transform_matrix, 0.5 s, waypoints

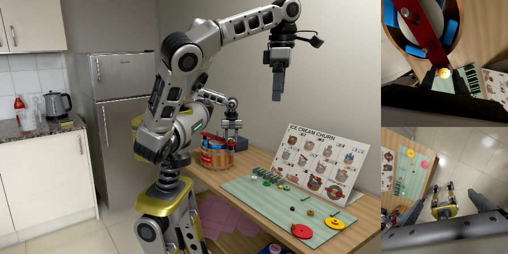R 391 -101 575, 0 0 -100, 0 -100 0, 110. L 119 510 189, 0 0 -100, 94 33 0, 39. Base. Camera 442 -870 712, -36 88 -30, 93 37 -2
right matrix: 1.000 -0.001 0.001 0.391 -0.001 -1.000 0.001 -0.101 0.001 -0.001 -1.000 0.575; gripper: 0.110
left matrix: -0.331 0.944 0.005 0.119 0.944 0.331 0.000 0.510 -0.001 0.005 -1.000 0.189; gripper: 0.039
base: 0.000 0.000 0.000

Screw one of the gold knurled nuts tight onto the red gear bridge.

right matrix: 1.000 -0.001 0.001 0.391 -0.001 -1.000 0.000 -0.101 0.001 0.000 -1.000 0.575
left matrix: -0.346 0.938 0.004 0.119 0.938 0.346 0.000 0.510 -0.001 0.004 -1.000 0.189; gripper: 0.033
